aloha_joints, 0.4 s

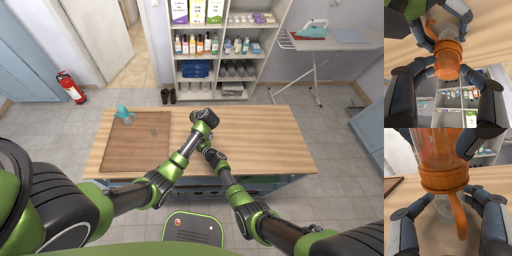R joints -22 9 54 118 -32 -30, 634 31 47, 96 17 -23, 17 -98 0, 52, tips 0 -35 145, 12 33 146, -12 34 146. L joints -27 16 85 -43 -83 -77, 630 34 135, 40 -15 -90, 36 93 0, 45, tips 0 31 145, 12 -31 146, -12 -31 147. Torso joints 775. Base. Camera 103 10 907, 53 8 -84, 15 -99 0
[-0.467, 0.286, 1.482, -0.743, -1.450, -1.337, 0.36, 0.000, 0.031, 0.145, 0.012, -0.031, 0.146, -0.012, -0.031, 0.147, -0.392, 0.150, 0.934, 2.067, -0.558, -0.516, 0.41, 0.000, -0.035, 0.145, 0.012, 0.033, 0.146, -0.012, 0.034, 0.146, 0.775, 0.000, 0.000, 0.000]

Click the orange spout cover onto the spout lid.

[-0.470, 0.282, 1.534, -0.743, -1.487, -1.368, 0.44, 0.000, 0.038, 0.145, 0.012, -0.038, 0.147, -0.012, -0.038, 0.147, -0.394, 0.132, 0.960, 2.057, -0.554, -0.502, 0.50, 0.000, -0.042, 0.145, 0.012, 0.041, 0.146, -0.012, 0.042, 0.146, 0.775, 0.000, 0.000, 0.000]
